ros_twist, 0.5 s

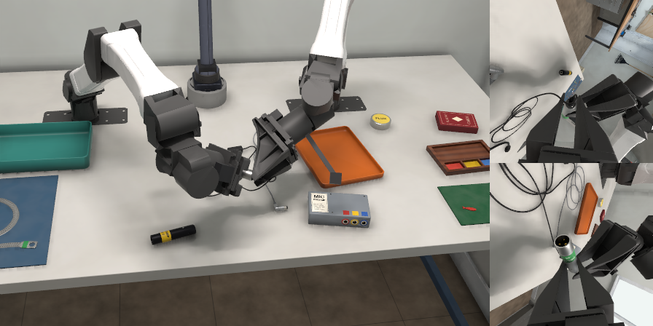R 433 14 106, -26 82 -52, -48 35 80, 19. L 456 51 102, 31 -85 -43, 40 -30 87, 23. Camera 1312 -139 819, -78 15 -61, 15 99 4

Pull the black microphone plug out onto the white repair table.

right_twist: {linear: {x: -0.001, y: -0.001, z: 0.000}, angular: {x: -0.01, y: 0.01, z: 0.00}}
right_gripper: {position: 0.009}
left_twist: {linear: {x: 0.002, y: 0.001, z: 0.001}, angular: {x: 0.00, y: 0.00, z: 0.00}}
left_gripper: {position: 0.000}
